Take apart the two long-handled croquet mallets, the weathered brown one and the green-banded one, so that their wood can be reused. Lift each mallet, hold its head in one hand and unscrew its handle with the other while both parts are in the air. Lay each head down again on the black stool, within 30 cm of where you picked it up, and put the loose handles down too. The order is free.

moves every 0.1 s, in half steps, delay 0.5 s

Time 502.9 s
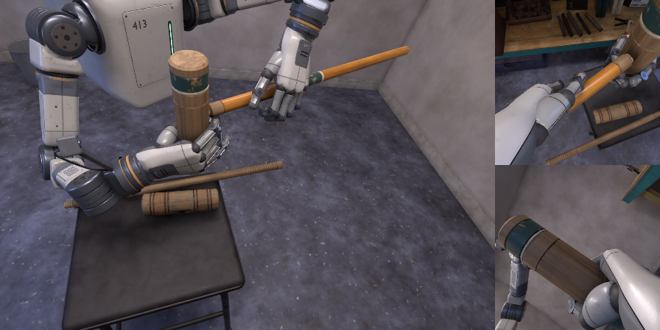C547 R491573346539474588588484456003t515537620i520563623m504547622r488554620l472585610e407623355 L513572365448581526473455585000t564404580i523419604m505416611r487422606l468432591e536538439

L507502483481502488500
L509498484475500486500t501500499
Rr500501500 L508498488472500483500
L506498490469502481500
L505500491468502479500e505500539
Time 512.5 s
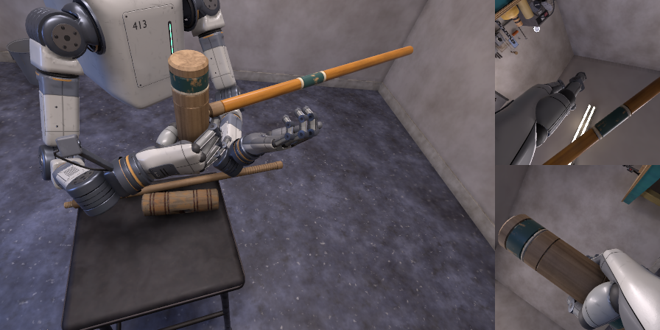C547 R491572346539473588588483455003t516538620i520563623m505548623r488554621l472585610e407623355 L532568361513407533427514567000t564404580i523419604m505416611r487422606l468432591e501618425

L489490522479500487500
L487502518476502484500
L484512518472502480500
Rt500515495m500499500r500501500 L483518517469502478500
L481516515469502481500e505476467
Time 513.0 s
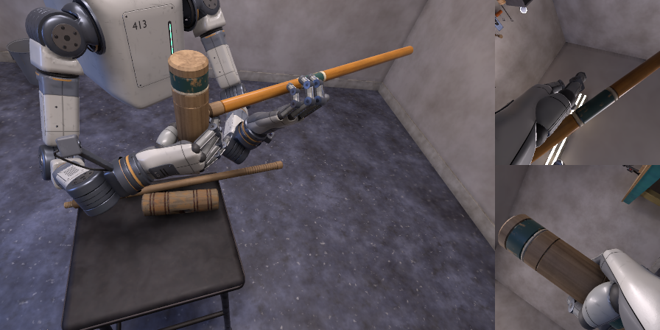C547 R491572346539473588588483455003t516538620i520563623m505548623r488555621l472585610e407623355 L531558368506410542429525565000t564404580i523419604m505416611r487422606l468432591e505617426

L485512514476500484500e507478474
L492508509482500490500e507482483
Rt500515494r500499500 L495504506490500494500e504488490
R500498500501502499500
hold
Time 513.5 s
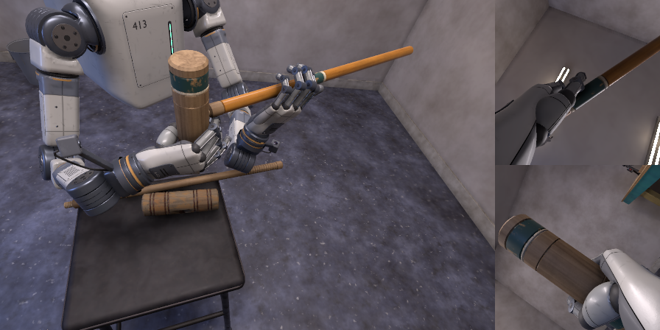C547 R491572346539473588588484455003t516537620i520563623m504547623r488554621l472585610e407623355 L526560374493423563436552557000t564404580i523419604m505416611r487422606l468432591e506613422

L500500500l500500501
Rt500514495i501496500m500498499r500501500
Li500514493m500514492r500513492
Ll500501500
Li500513493m500514492r501513492
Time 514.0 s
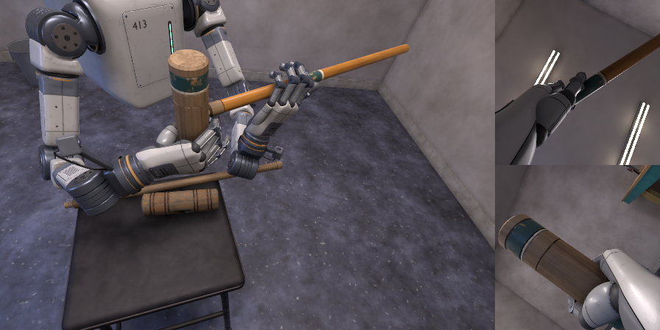C547 R491572346539473588588484456003t516538620i520563623m504547623r488554621l472585610e407623355 L524562376488431571440562550000t564404580i523419604m505416611r487422606l468431591e508609417

Rm500499499r500499500 Li500496503m500512490r501511490
Lm500511490r501510490
Lm500509489r500508489
Lm500507489r500506489
Rr500501500 Lm500506488r500506489
Lm500507488r500500501
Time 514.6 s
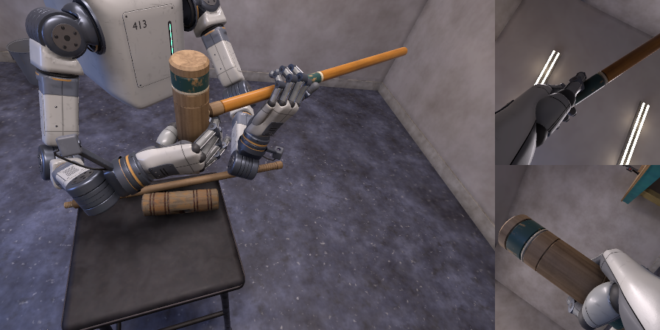C547 R491573346540474588588484456003t516537620i520563623m504547623r488555621l472585610e407623355 L524562376488431571440562550000t564404580i523433598m505431602r488436597l468432592e508609417

Li500504498m500500499r500500499l501505495
Lt499499500m500500499r500500499
Rm500500501r500499500 Lt497499500i500505497m500500499r500501498l501505496
Lt496498499i500505497m500501498r500501498l500503498
Li500505496m500501498r500501498l500504498
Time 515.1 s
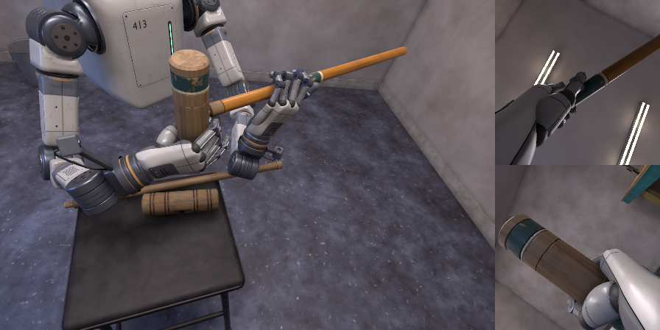C547 R491572346540474588588484456003t516537620i520563623m504546622r488554621l472585610e407623355 L524562376488431571440562550000t564404580i523426602m505445584r488449580l468432592e508609417

Lt496498499i500505496m500501498l500503498
Rt499514495m500499499r500501500 Lt496498499i500504497m500501497r500501498l500503498
Lt496498499r500501498e506498502
L500500500t497499499i500503498m500501497r500501498
L500498500r500501498l501501499
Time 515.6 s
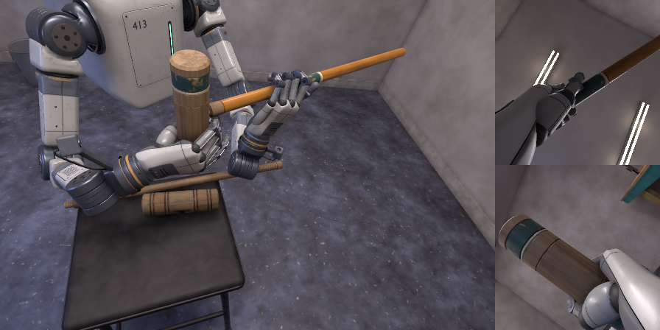C547 R491573346540474588588484456003t517537620i520563623m504547623r488554621l472585610e407623355 L524562376488431571440563550000t561403579i523432599m505447582r488448580l469438586e508609417

Rr500499500 L500498500t498500500i500503498m500501497r500501498
L500498500i499503498r500501498
L500498500m500501497r500501498l500501499
L501496501i500502498r500501498
Rt498515495r500501500 Li500502498r500501498l500501499
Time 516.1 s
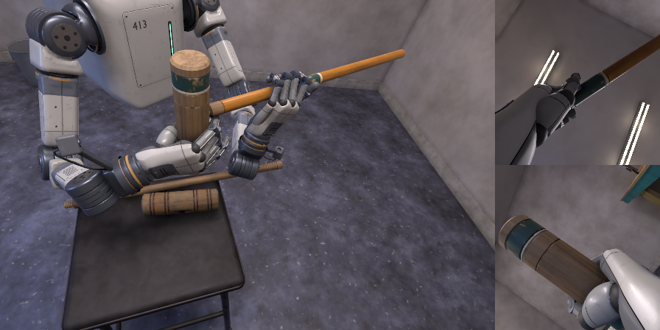C547 R491573346540474588588484456003t516537620i520563623m504547622r488555621l472585610e407623355 L525562376487431571440563550000t556400578i523437595m505448580r488450577l469442584e509608417

L501498501i500502498m500501497r500501498l500501499
L500496500i500502498
L500496500501500501500t502501501i500502498r500501498l500501499
L501496501504500504500t505502501i500502498m500501497
Rr500499500 L501494501509500505500t508503502i500502498r500501498l500501499
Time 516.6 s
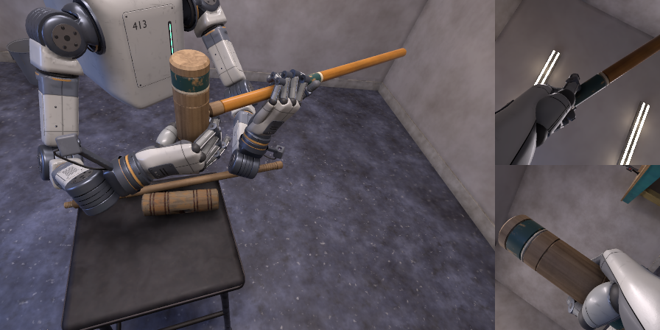C547 R491572346540474588588484456003t516537620i520563623m504547622r488554621l472585610e407623355 L525561376488431571440562550000t554400578i522440593m505450578r488452575l470443582e509608417

L503492500515500510500t508504502i500502498e513508522
L501490499521498513500t506503501i500502498m500500497r500500498l500501499
L503488497524498516500i500502498m500500497r500500498
Rr500501500 L504488498524498516500i500502497m500500497r500500498l500501499
L504488498524498516500r500500498
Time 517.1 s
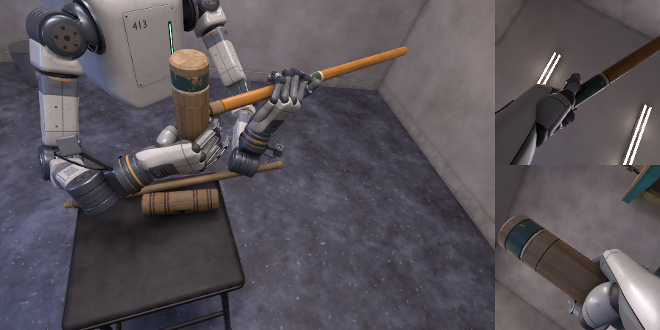C547 R491572346539474588588484456003t516537620i520563623m504547622r488555621l472585610e407623355 L525560376489429570439560552000t557401578i522443590m505452576r488454574l470444581e509609418

L504490498524498516500i500502497m500500497r500500498l500501499
L504490496525498517500r500500498
Rr500499500 L505490494525498517500i500502497m500500497r500500498
L507490495525498517500r500500498l500501499
L507490495525498517500i500502497m500500498r500500498
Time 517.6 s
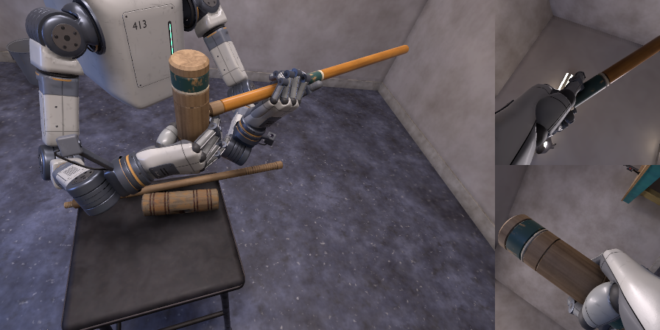C547 R491572346539473588588484456003t516537620i520563623m504547622r488554621l472585610e407623355 L526557374499416555432541561000t563403579i522446587m505453573r488455572l470445580e511612425

L507492495528498517500m500500498r500500498
Rr500501500 L508492494529498518500i500501497m500500497r500500498l500501499
L508492494531498519500i500501497r500500498
L507492493532498521500i500501497r500500498e484514512
L507494493534496522500i500501497m500500498l501501499e483512507
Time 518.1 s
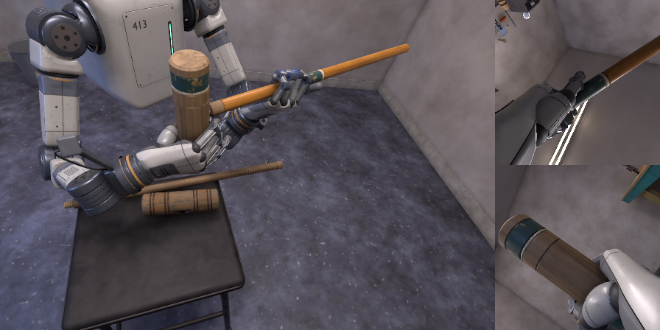C547 R491572346539473588588484456003t516537620i520563623m504547623r488554621l472585610e407623355 L528554372512407535427516567000t563403578i522449584m505455571r488457569l470447578e510616432

Rr500499500 L507496493534496522500i500501497m500500498r499500498e493504502
L507496493534498522500m500500497r499500498e511492497
L506496490534498522500i500501497r500500498l500501499e524484492
L506498490535498521500r500500498e516486485
Rr500501500 L506500490535498521500i500501497m499499497r500499498e516484479
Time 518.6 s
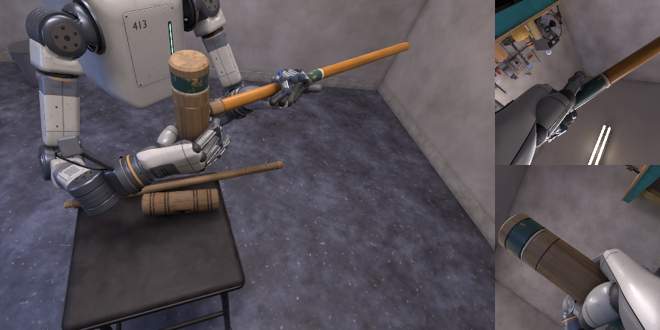C547 R491572346539473588588484456003t516537620i521563623m504547623r488555621l472585610e407623355 L530552369528405509427485566000t563403578i522451582m505457568r489460566l470448577e507620437

L506500490535496521500r500499498l500501499e518478473
L506500490535496521500i500501497m500499497r500499498e522470469
L505502491535498521500m500499498r500499498e529464467
Rt499515495r500499500 L505504491535498521500i500501497m500499498r500499498l500501499e533458465
L505504491535496521500m499499498r499499498e519462461
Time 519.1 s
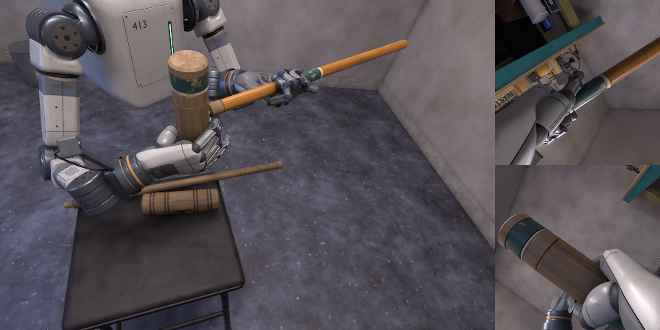C547 R491572346539473588588484456003t516537620i521563623m504547623r488554621l472585610e407623355 L533552365547414482432452556000t562402578i522454579m506459566r488462563l471449576e509619436

L505504491535496521500i500501497m499499498r499499498
L505506491535496521500m499499497r499499498l500501499
Ri500495499r500501500 L507506493534498519500i500501497r500499498
L507506493535498518500r500499498
L505506494535498518500m500499497r500499498l500501499
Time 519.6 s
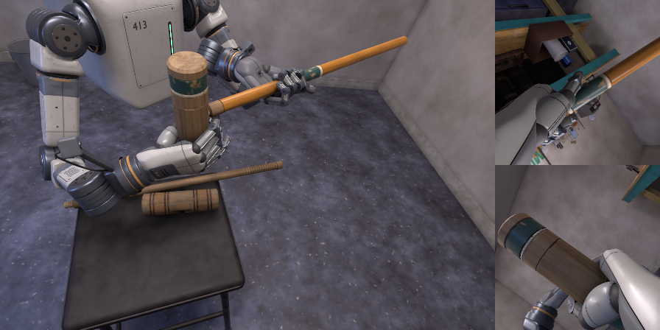C547 R491572346539472588588484456003t516537620i521563623m504547623r488554621l472585610e407623355 L535553362562433459444426536000t562402578i522456577m506461563r489464560l471450575e516610428

L502506494529498515500i500501497r500499498e484478464
Rt501515494r500499500 L501504496520498510500r500499498e467498468
L501502499513500503500m500499497r499499498l500501499
L500502500506500500500r499499498
Li500500497
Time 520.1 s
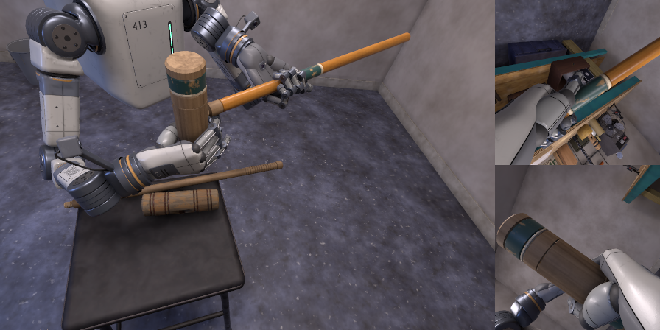C547 R491572346539472588588484456003t515537620i521563623m504547623r488555621l472585610e407623355 L538556359574461445460409511000t562402577i522458575m505462561r489465558l471451573e515603417

Rt501514495r500501500 L499500501m499499497r500499497l500500499
Li500500498m499499498r500499498
Li500496508m499498513r500498513l500497505
Li500481522m500483537r500484536l499489514
Rr500499500 Li501465528m500456548r498462546l498484517
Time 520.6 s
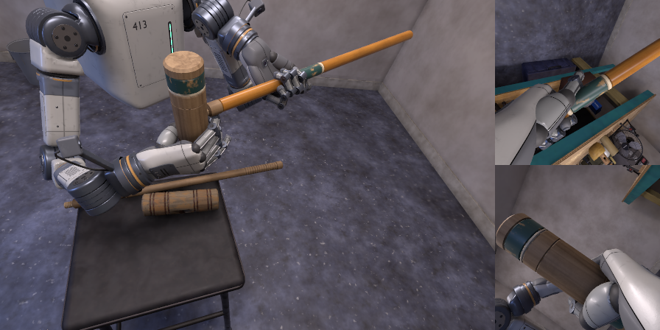C547 R491572346539472588588483455003t515538620i521563623m504547623r488554621l472585610e407623355 L538557358577474442468405499000t563402578i522459574m506463560r488466556l471453572e510601411

Li501464522m501460533r499459534l498486512
Lt501501501i501477510m500469515r499473515
Lm499487504r499490504l499493502
Rt502514495r500501500 Lr500495501
hold
Lm500499500
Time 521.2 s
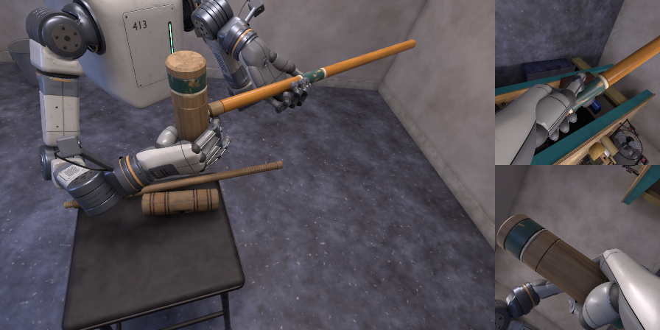C547 R491572346540473587588484455003t515538620i520563623m504547623r488554621l472585610e407623355 L538557358577474442467406499000t564404579i522435600m506438604r489443598l470440587e511601411

hold
Rt501514496r500499500 Lt499500501
hold
L499502501497500497500
L497504503491500492500
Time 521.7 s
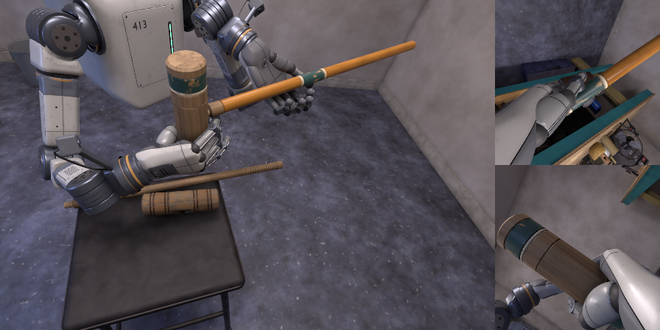C547 R491572346540473587588484455003t516538620i520563623m504547623r488555621l472585610e407623355 L538557358577474441467406499000t565405580i523420605m505416611r487422606l468431591e511601411

Ri500494499r500501500 L496508504482500487500e515520535
L495510509478500483500e518526546
L494508510472502480500t500500499
L493504507469502481500
L495500506468502479500
Rr500499500 L496498504469502478500
L498496506469502478500
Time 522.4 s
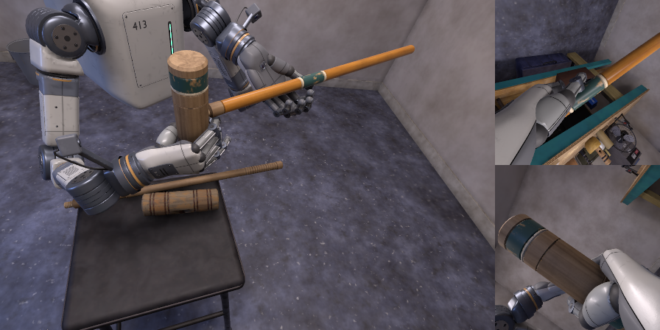C547 R491572346540473587588484455004t516537621i520564623m504547623r488554621l472585610e407623355 L538558359575466443462408505000t564405580i523420605m505416611r487422606l468431591e512603415

L498496506468502479500
L499496504468502479500
Rr500501500 L497498503468502479500
L496498504468502479500
L496498507468502479500
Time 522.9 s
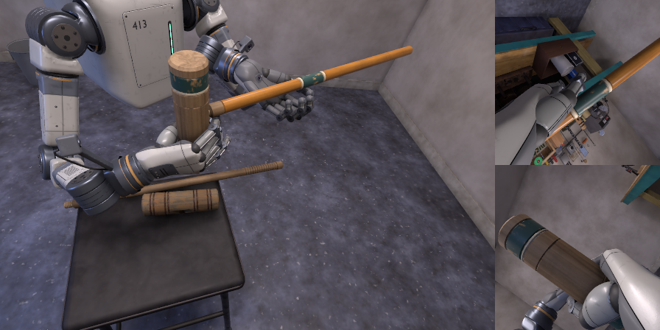C547 R491572346540473588588484455004t516537621i520564623m504547623r488555621l472585610e407623355 L536557361565438456445422530000t564405580i523420605m505416611r487422606l468431591e514611427

L496498507469502481500
Rr500499500 L498498506468502479500
L498498506469502478500
L498498506469502478500
L496498507468502479500
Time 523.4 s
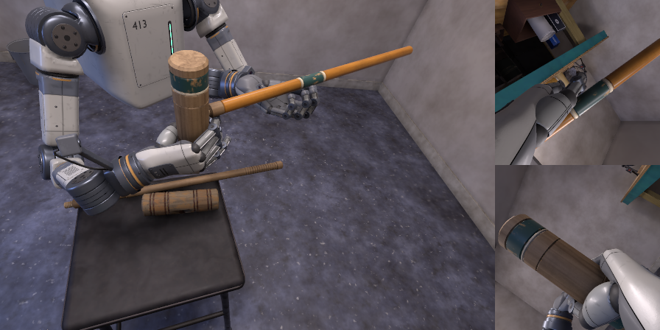C547 R491572346540473588588484455004t516537621i520564623m504547623r488555621l472585610e407623355 L534555363549416477433447551000t564405580i523420605m505416611r487422606l468431591e515614435

Rr500501500 L495500506468502479500
L495500506468502479500
L498500506468502479500
L498500506468502479500
Rr500499500 L498500506468502479500
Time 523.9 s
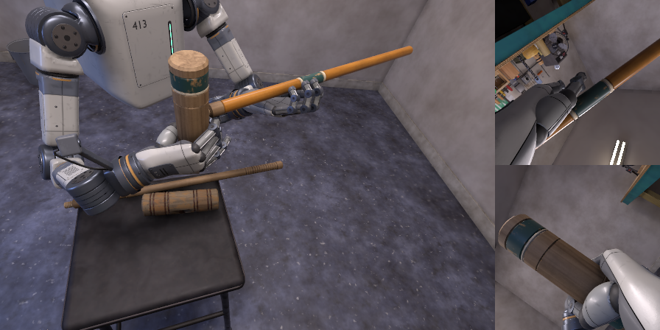C547 R491572346540473588588484455004t516537621i520564623m504547623r488554621l472585610e407623355 L533554366530405503426479564000t564405580i523420605m505416611r487422606l468431591e516613437

L498502506469502481500
L495504506469502481500
L495504506469504481500
Rr500501500 L493506507469502481500
L491510510475502483500
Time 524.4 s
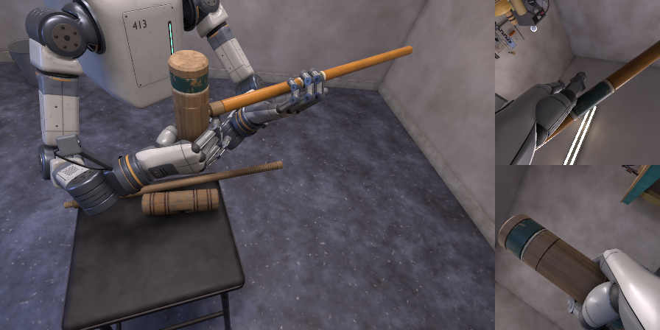C547 R491572346540473588588484455004t516537621i520564623m504547623r488555621l472585610e407623355 L531555368511406532427514567000t564405580i523420605m505416611r487422606l468431591e517610431

L488514513478502486500
L485516516482500490500
Rr500499500 L484516515487500491500
L487514512490500494500
L491508508491500495500
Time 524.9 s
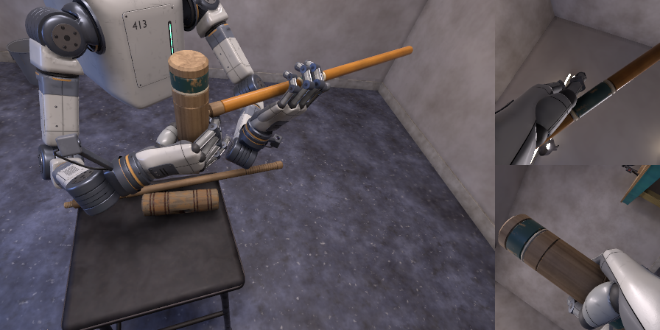C547 R491572346540473588588484455004t516537621i520564623m504547623r488554621l472585610e407623355 L529556371495418558434546560000t564405580i523420605m505416611r487422606l468431591e515606421

L496502504t500499500
Ri501494499r500501500
Ll500500501
hold
Lt500501500i500513493m500514492r500513492l500501500
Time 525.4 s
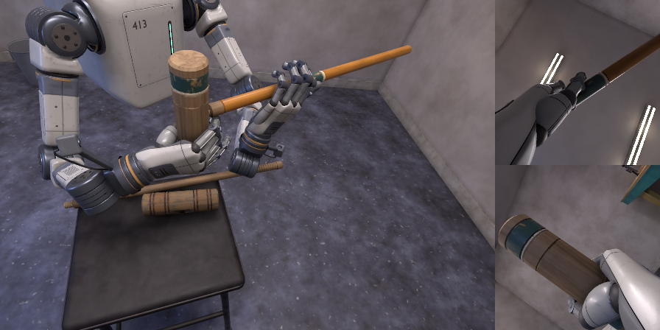C547 R491572346540473588588484455004t516537621i520564623m504547623r488554621l472585610e407623355 L525561375488429569440561552000t564405579i523420605m505416611r487422606l468431591e513605418

Rr500499500
Li500512492m500514492r500513492
Li500510491m500512490r501511490
Li500499500m500510490r501510490
Rt500515494r500501500 Li500497503m500509489r500508489
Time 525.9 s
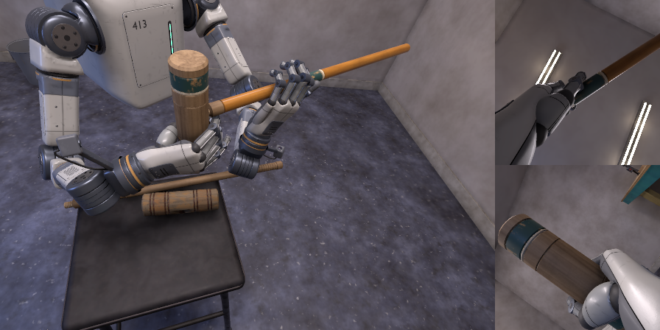C547 R491572346540473588588484455004t516537621i520564623m504547623r488555621l472585610e407623355 L524561376487431571441563551000t564404579i523420605m505416611r487422606l468431591e513605417

Lm500507489r500506489
Lm500507489r500506489
Lm500507488r500506489
Rt499514495r500499500 Li500502498m500504493r500502498l501504497
Lm500500499r500500499l501505496
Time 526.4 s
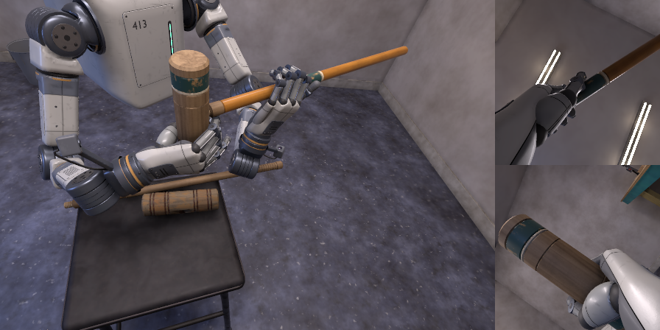C547 R491572346540473588588484455004t516537621i520564623m504547623r488554621l472585610e407623355 L524561376487431571441563551000t564404579i523435596m505439595r488444589l468432591e513605417

Li500503498m500500499r500500499
Li500504497r500500499l500503498
Rr500501500 Li499504497r500500498l500503498
Li499504496m500501498r500501498l500503498
Li500504496l501503498
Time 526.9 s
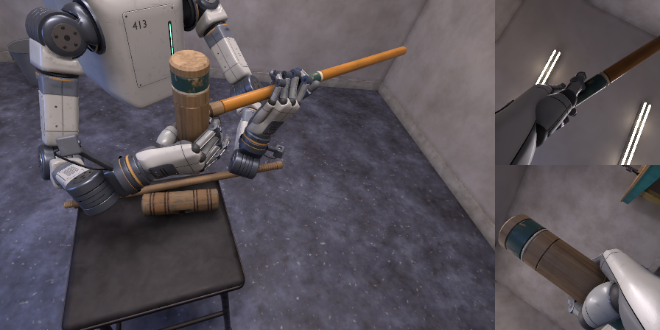C547 R491572346540474588588484455003t516538620i520564623m504547623r488554621l472585610e407623355 L524561376487431571441563551000t564405579i523433598m505449580r488451577l469434589e513605417

Lm500501497r500501498
Rr500499500 Lr500501498
Li500502498m500501497l500501499
L500500500r500501498l500501499
L500498500i500502498m500501497
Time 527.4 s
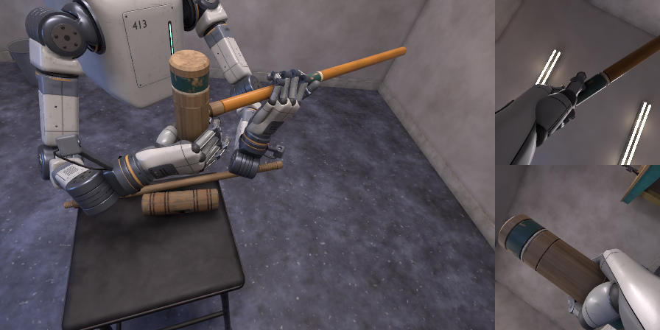C547 R491572346540474588588484455003t516538620i520564623m504547623r488555621l472585610e407623355 L524561376487431571441563551000t564405579i522438593m505449580r488451575l469439585e513605417

Rt499514495r500501500 L501498501499500501500i500502498r500501498l500501499
L501498501i500502498l500501499
Li500502498m500501497r500500498
Li500502498r500500498l500501499
Rr500499500 L503498500i500502498
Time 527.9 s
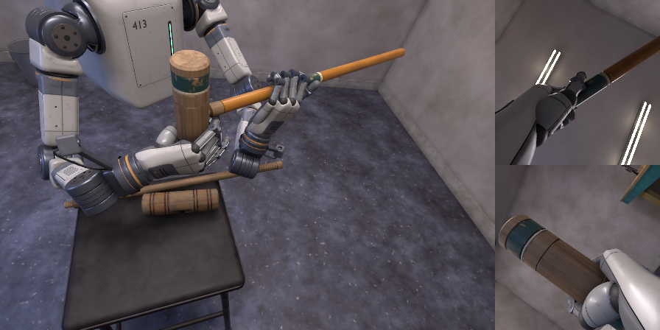C547 R491573346540474588588484455003t516537620i520564623m504547623r488554621l472585610e407622355 L525561376487431571441563551000t564405579i523441591m505451578r488453574l470442583e513604417

L503498500500500503500i499502498m500501497r500500498l500501499
L501496501504500504500i499502498r500500498
L500494500510500506500i500502498r500500498l500501499
Rr499501500 L501492499516498512500i500502498m500500497r500500498
L501490499521498516500i500502497m500500497r500500498l500501499
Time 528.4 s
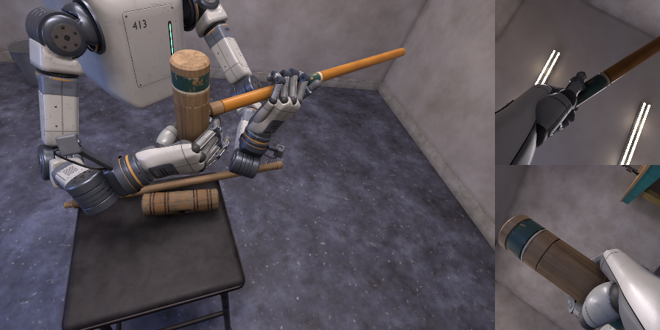C547 R491572346540474588588484455003t516537620i520564623m504547623r488555621l472585610e407623355 L525561376488431571440563550000t565405579i523443590m505452576r488454572l470443582e513604417

L504488498524498516500r500500498
L504488498524498516500i500502497m500500497r500500498l500501499
L505490497524498516500m500500497r500500498
L505490497525498517500
L505488497525498517500i500502497m500500497r500500498l500501499
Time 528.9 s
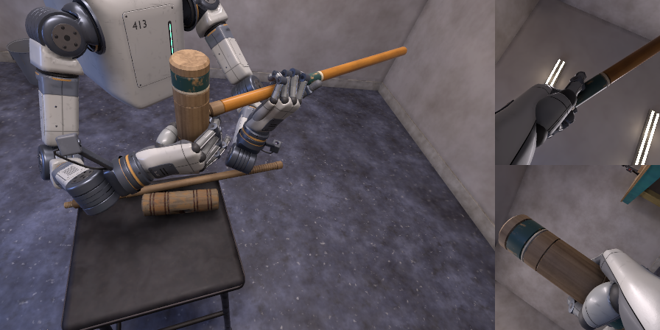C547 R491572346540474588588484455003t516537620i520564623m504547623r488554621l472585610e407623355 L525559375492424564436553556000t564404579i522446588m505453574r488455571l470444581e514606420

L505490497524498516500
L507490495524498516500m500500497r500500498
L508490494525498517500i500501497l500501499
L508490494528496520500i500501497m500500497r500500498
L508492494531496519500i500501497
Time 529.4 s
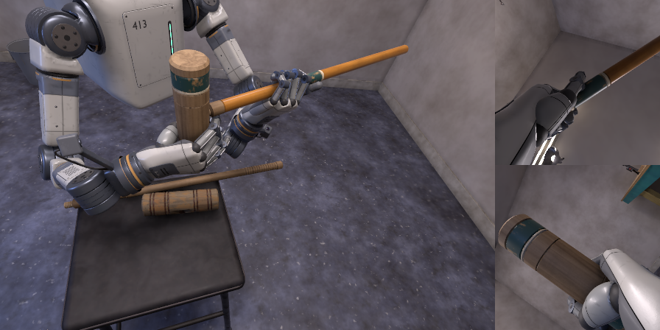C547 R491572346539473588588484456003t516538620i520563623m504547623r487555621l472585610e407623355 L527555373505411545430529565000t564404578i522448585m505455572r489457569l470445580e516610429

L507492493531496519500i500501497r499500498l501501499
L507494493532496521500i500501497m500500497e496508510
L507494493534498522500r500500498
L507496493534498519500i500501497r500500498l500501499
L508496491534496519500i500501497m500500497r500500498
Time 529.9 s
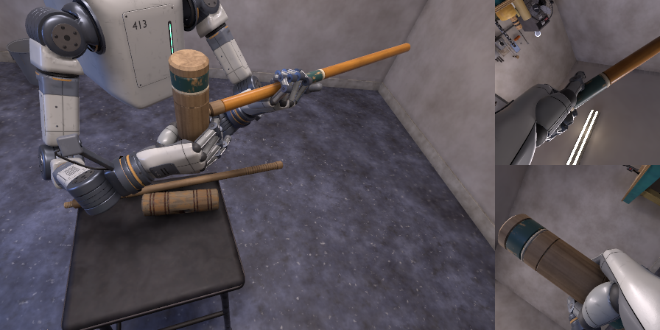C547 R491572346539473588588484456003t516538620i520563623m504547623r487555621l472585610e407623355 L529553371520405523427501568000t564404578i522450583m505456570r489459567l470447578e515614435

L508498491534496522500r500500498
L508498491534498522500i500501497r500500498l500501499
L506498490534498519500m500500497r500500498
L505500491534498519500i500501497r500500498e507484474
L505500491534498519500r500500498l500501499e524470470
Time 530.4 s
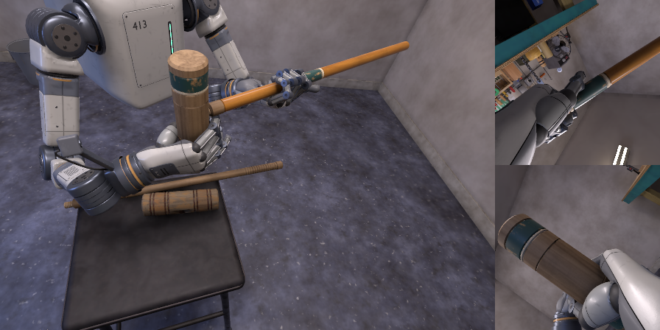C547 R491572346539473588588484456003t516537620i520563623m504547623r487555621l472585610e407623355 L531552367538408495429467562000t564404578i522451581m505457569r488460565l471448577e513616437

L506502490534498519500i500501497m500500497r500500498e534458468
L506502490537498519500r500499498e526460467
L505504491537498519500i500501497r500499497l500501499e509468463
L507504493534498519500m499500497
L505506491534500519500r499499497
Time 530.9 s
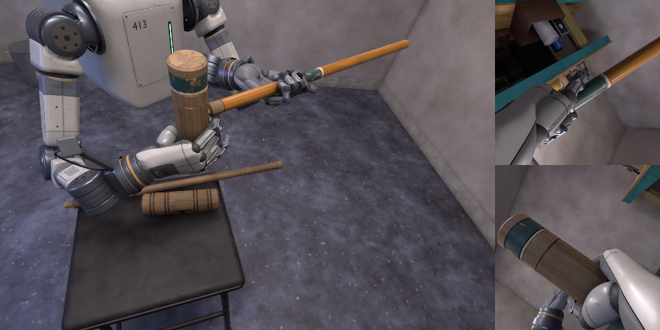C547 R491572346539473588588484456003t516537620i521563623m504547623r487555621l472585610e407623355 L534552364556423470438437546000t564404578i522453580m506459567r489462563l471449576e512615432

L505506494534500519500i500501497l500501499
L505506494534500519500r500499498
L504506493534500519500m500499497r500499498e475480456
L502504494528500514500i500501497l500501499e449500455
L501504496520500510500m500499497r500499498e441510464
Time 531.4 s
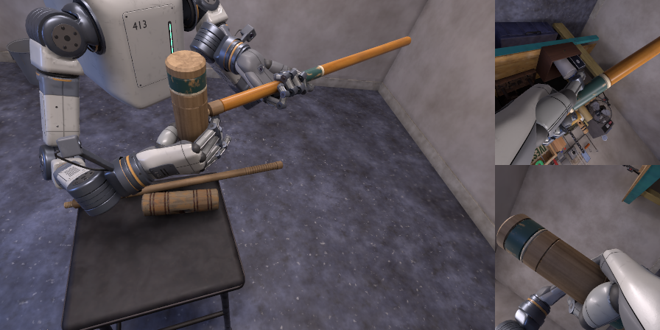C547 R491572346539472588588483455003t515537620i521563623m504547623r487555621l472585610e407623355 L537554360570448451452415522000t564403578i522454579m505460566r489463562l471450575e516606422

L501504499512500505500
Lm500499497r500499497l500501499e487504494
Li500501497
hold
Lt499500502i500500498m500499498r499499498
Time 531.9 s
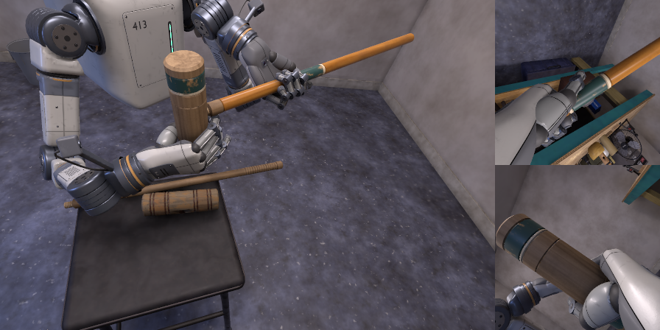C547 R491572346539472588588483455003t515537620i521563623m504547623r487555621l472585610e407623355 L538557358578476442469405498000t564404578i522455577m505460565r489463561l471452573e510601411

Li500498505m500498512r500498512l500497505
Lt499501502i500485519m499482535r499483534l499489513
Lt499501502i501470523m499458544r499463542l498485515
Li501466521m499458533r498465531l498483513
Li501477510m500476511
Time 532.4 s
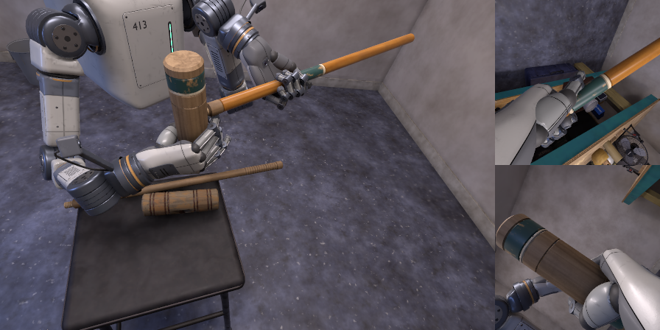C547 R491572346540472588588483455003t515537620i521563623m504547623r487555621l472585610e407623355 L539558358578479442471405495000t564404578i522456577m505461564r489464560l471453572e505602408

Rt501514496 Lm500489503r500489504l499493503
Lr500493502
hold
hold
hold
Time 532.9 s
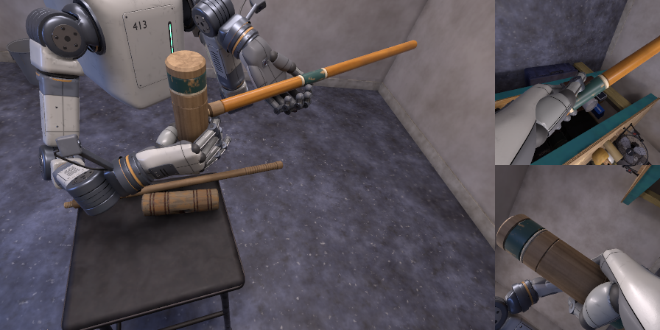C547 R491572346540473587588484455003t515537620i521563623m504547623r487555621l472585610e407623355 L538558358578479441470405495000t564404580i523425603m504422610r487431604l469436590e505602408

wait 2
Rt502515495 L499502501497500497500
L499506504494500495500e511512518
L496510507485502490500e522520536
L495512509478502486500e528526546
L492512509472502483500e529528552
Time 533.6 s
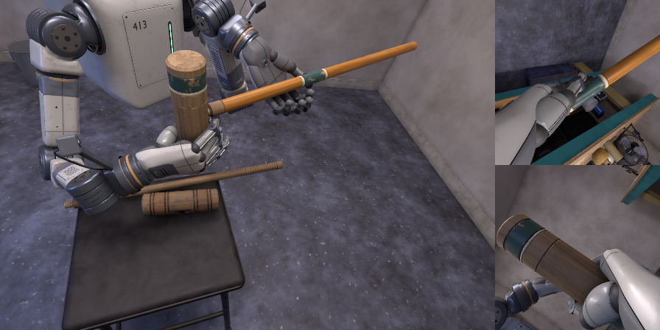C547 R491572346540473587588484455004t515537621i521563623m504547623r487555621l472585610e407623355 L538558358578479441470405495000t564405580i523420605m504416611r487422606l468431591e505602408

L493506507471502482500e519528551
L496500507469502481500
L496498504468500479500e518518548
L496498504469500478500e528506546
L498496506469502478500
